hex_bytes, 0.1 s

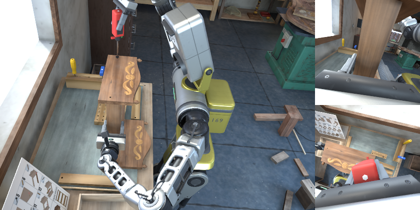R -111 556 1101, -32 93 -19, -50 0 87, 42. L -90 869 824, -1 0 100, 100 0 1, 60. Base. Camera 1166, 7 67 74, 99 -11 0

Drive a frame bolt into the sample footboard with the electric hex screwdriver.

800800800800800800B608008008008008008008CE800800800
